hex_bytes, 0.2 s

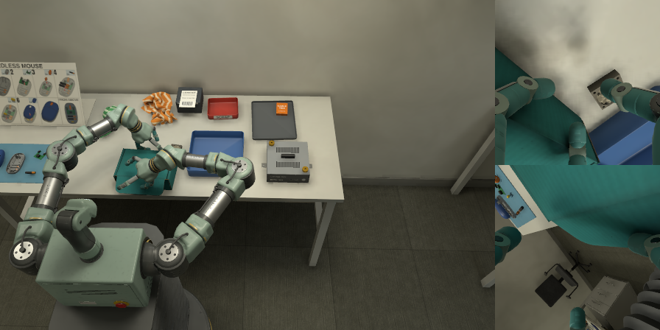R -477 1289 905, -76 65 6, 25 38 -89, 111, tips 0 -65 147, 49 32 147, -57 33 147. L -424 1343 1122, 30 94 13, 14 -18 97, 50, tips 0 33 147, 29 -16 147, -29 -17 146. Base. Camera 1413, -1 80 60, 100 1 0

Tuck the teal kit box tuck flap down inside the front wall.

7BB8B881C8008008002CA8008008008287F77F6800800800804804804800800800A65800800800800800800800800800800800800
